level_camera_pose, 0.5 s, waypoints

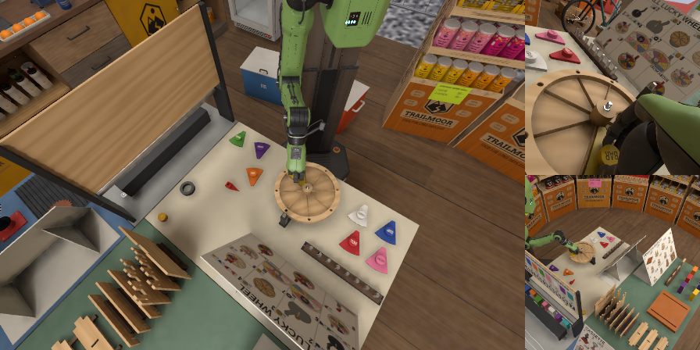R 87 790 411, 5 100 -1, -15 0 -99, 22, tips 15 26 124, 24 63 126, 6 64 125, -10 43 56. Base. Camera 849, -6 89 46, 100 6 0
R522698353505600499485500401022t500500500i500500500m500500500r500500500 B500500500

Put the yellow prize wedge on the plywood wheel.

R522696353505600499485500401029t500496500i500504500m500504500
